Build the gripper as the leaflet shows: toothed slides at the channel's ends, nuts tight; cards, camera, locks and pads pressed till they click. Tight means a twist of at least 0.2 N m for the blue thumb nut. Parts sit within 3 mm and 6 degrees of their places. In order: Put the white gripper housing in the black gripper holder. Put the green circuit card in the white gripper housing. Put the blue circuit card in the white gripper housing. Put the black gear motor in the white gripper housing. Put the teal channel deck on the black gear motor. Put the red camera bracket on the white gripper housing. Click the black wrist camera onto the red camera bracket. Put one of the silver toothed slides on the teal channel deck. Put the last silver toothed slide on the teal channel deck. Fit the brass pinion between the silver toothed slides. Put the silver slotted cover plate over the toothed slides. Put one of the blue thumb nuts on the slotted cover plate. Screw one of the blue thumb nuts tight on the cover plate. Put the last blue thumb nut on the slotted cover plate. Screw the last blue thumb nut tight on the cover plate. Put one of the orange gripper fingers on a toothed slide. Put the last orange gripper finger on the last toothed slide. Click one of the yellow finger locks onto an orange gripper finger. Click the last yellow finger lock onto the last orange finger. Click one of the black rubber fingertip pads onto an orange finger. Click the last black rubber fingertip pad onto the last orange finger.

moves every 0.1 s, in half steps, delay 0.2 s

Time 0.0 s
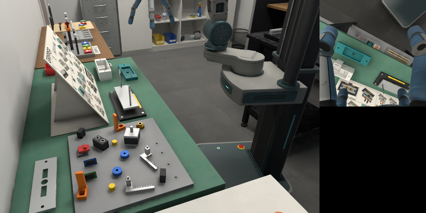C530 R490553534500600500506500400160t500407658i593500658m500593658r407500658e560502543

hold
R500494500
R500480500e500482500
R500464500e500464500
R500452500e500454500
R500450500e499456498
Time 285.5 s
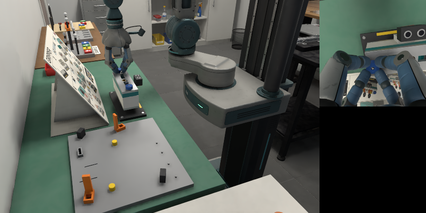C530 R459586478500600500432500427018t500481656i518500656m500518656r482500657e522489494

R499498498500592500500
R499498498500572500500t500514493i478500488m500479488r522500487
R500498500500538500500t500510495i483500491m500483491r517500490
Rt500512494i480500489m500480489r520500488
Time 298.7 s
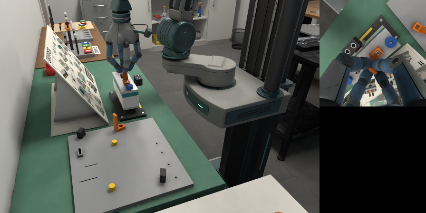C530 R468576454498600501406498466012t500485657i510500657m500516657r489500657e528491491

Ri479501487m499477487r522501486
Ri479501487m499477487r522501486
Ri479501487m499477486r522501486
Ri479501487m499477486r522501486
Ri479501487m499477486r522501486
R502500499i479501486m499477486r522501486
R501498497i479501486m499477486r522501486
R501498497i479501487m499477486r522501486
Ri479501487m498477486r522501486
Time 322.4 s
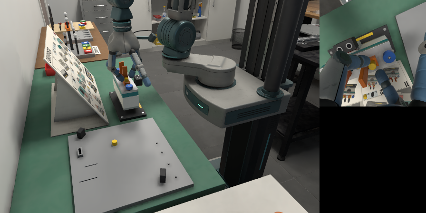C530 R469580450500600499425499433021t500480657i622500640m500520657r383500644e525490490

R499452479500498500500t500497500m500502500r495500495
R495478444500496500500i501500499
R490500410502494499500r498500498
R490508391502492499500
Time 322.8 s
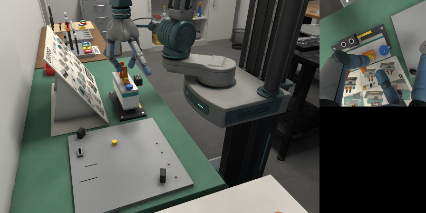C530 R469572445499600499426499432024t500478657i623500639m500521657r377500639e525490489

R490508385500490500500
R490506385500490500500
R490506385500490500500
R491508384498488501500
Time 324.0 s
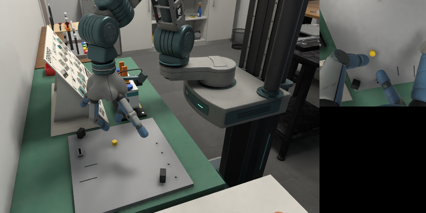C530 R464598395500600501439501421026t500477657i624500638m500522657r376500638e498494445

R499530504
R499514503
hold
hold
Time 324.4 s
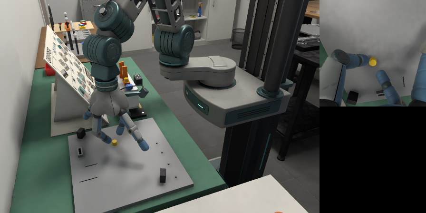C530 R464606396500600500439500421026t500477657i624500638m500522657r376500638e496495442

hold
R500508500
R502518499
R502520499
R500516500t500504500m500495500
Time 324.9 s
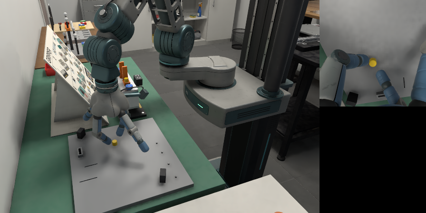C530 R464608396500600500439500421026t500477657i624500638m500522657r376500638e495496441

R500510500
R501506502t500504500m500495500
R501504502t500504500m500495500
Rt500504500m500495500
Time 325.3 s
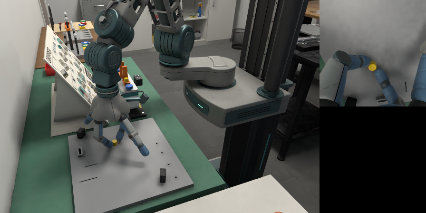C530 R464610396500600500439500421018t500481657i624500638m500518657r376500638e495497440

R500502500t500504500m500495500
Rt500501499m500497498
Rt500504497i498500502m500493495r502500502
Rt500507496i494500505m500488493r505500504
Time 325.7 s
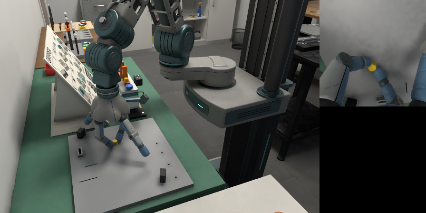C530 R464610396500600500439500421012t500483658i624500638m500515658r376500638e495497440

Ri493500506r507500506
R500496500i493500506r507500505
R500490500i493500505m500490495r507500505
R500480500i493500505r507500505
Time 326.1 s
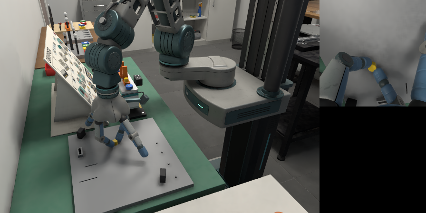C530 R464610396500600500439500421011t500484657i617500644m500514657r382500643e495497440

R500472500i493500505r507500505
R500452500i493500505r507500504
R500426500i493500505r507500504
R500404500i496500502r506500504
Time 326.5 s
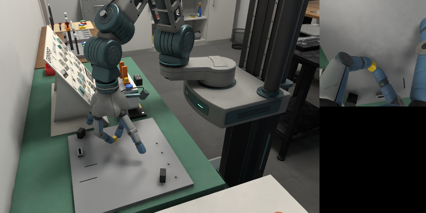C530 R464604396500600500439500421011t500484657i609500650m500514657r391500649e497495443

R500390500i500500499
R499382503500502500500i504500498r504500503e523488543
R499380509500504500500i502500499r506500503
R497400535502506499500i497500502r506500503
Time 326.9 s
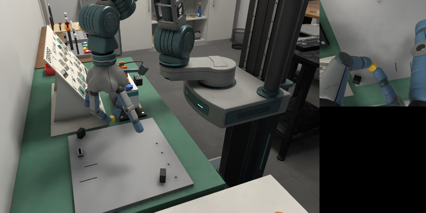C530 R464582396499600499439499421011t500484657i607500652m500514657r397500653e503491452

R498434573502508499500i499500500
R496466603501510497500i501500499
R495486620501510497500i500500499
R495498620502510499500i496500502
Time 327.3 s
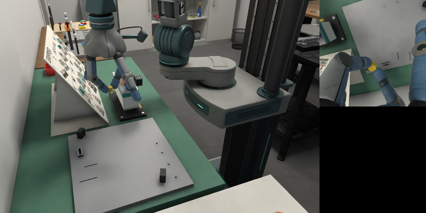C530 R464567406499600499435499424011t500484656i606500652m500514657r402500655e507489461

R497502620502510499500i494500503
R496500622500510500500i493500504
R496500622500510500500
R498500621502510499500
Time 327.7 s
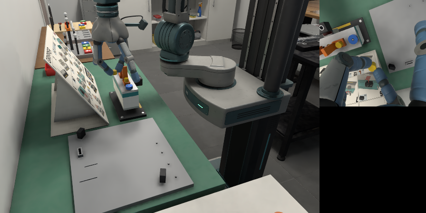C530 R463566435499600499429499429011t500484656i602500654m500514657r402500656e518489481

R497500620502510499500
R497502611502508499500
R496508597502506499500e525500529
R497516569
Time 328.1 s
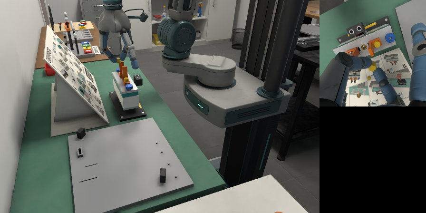C530 R463567460499600499425499434011t500484656i599500656m500514657r402500656e528490490

R498526537502502499500
R500524513
R501514502
hold
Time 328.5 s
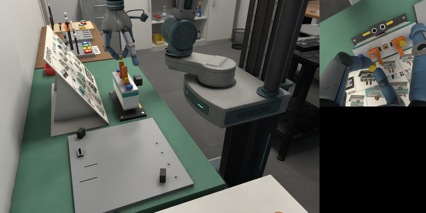C530 R462571469500600499424500435011t500484656i599500656m500514657r402500656e529490493

hold
hold
R499508498
R499520498501500502500
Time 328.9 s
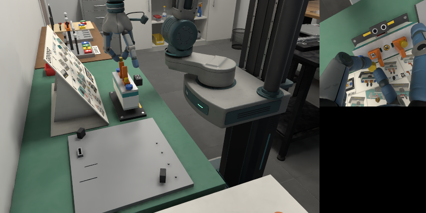C530 R462571469500600500424500435011t500484656i599500656m500514657r402500656e529490493

R499534498
R499540498
R499536498
R500526500
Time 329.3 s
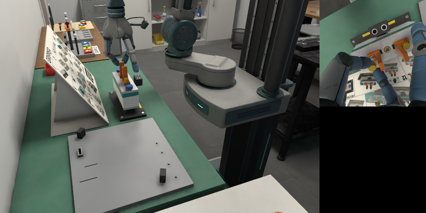C530 R462578469499600500424500435011t500484656i599500656m500514657r402500656e527490492

R500514500
hold
hold
hold
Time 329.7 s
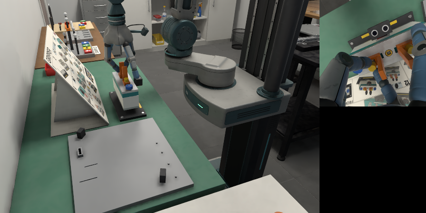C530 R462581469499600500424499435011t500484656i599500656m500514657r402500656e526489492

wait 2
R500504500
R502508499
R500510500
R500510500
R500510500
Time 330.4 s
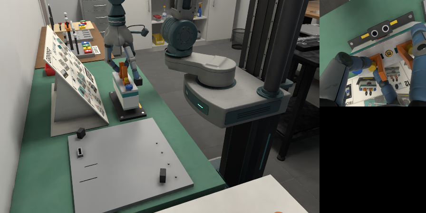C530 R462582469499600500424499435011t500484656i599500656m500514657r402500656e525489491

R500510500
R500508500
hold
hold
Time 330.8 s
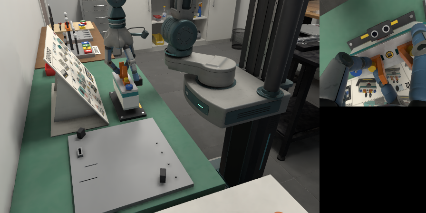C530 R462584469499600500424499435010t500484656i599500656m500514657r402500656e525489491

R500500500
hold
hold
hold
R500500500
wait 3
Rt500505498m500493497
Rt500501499m500498499
Rt500499500m500501500
Rt500497500m500503500
hold
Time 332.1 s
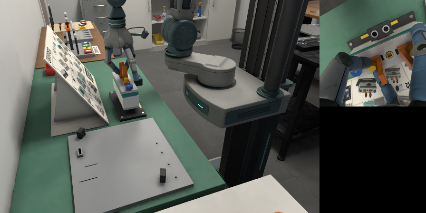C530 R462584469499600500424499435013t500483657i599500656m500515657r402500656e525489491

hold
Ri507500496m500502500r492500496
R500496500i515500491m500503500r485500492
R500490500t500499501i518500488r485500491
R500476500i514500490r486500490
R502462499i512500491r488500491
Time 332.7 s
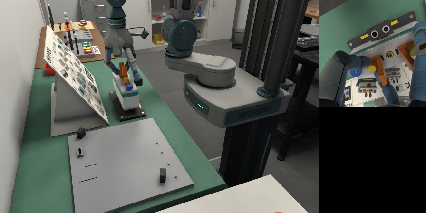C530 R462583469499600500424499435019t500481657i608500650m500519657r392500651e525489491

R500450500i508500494r490500492
R500448500
R500456500i502500498r497500497
R500468500i501500499
